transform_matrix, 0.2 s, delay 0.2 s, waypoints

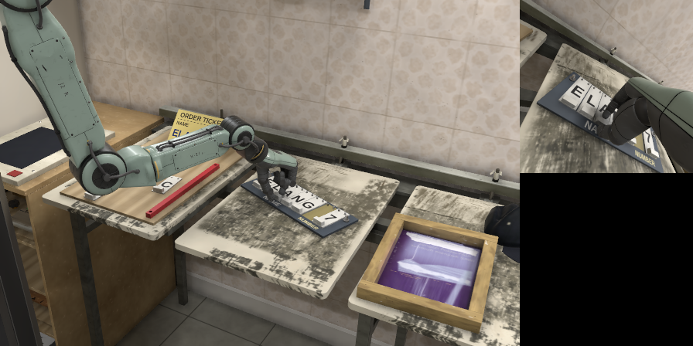R 570 251 32, 9 3 -100, 89 45 9, 7, tips 19 38 149, 21 74 150, 8 53 77, -13 52 69. Base. Camera 294 -1087 800, 15 87 -46, 99 -16 1
matrix: -0.453 0.887 0.085 0.570 0.891 0.452 0.028 0.251 -0.014 0.089 -0.996 0.032; gripper: 0.007; thumb: 0.019 0.038 0.149; index: 0.021 0.074 0.150; middle: 0.008 0.053 0.077; ring: -0.013 0.052 0.069
base: 0.000 0.000 0.000

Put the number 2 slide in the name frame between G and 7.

matrix: -0.455 0.887 0.082 0.562 0.891 0.454 0.032 0.257 -0.009 0.087 -0.996 0.051; gripper: 0.006; thumb: 0.019 0.037 0.149; index: 0.020 0.075 0.150; middle: 0.008 0.050 0.086; ring: -0.013 0.048 0.077
base: 0.000 0.000 -0.001
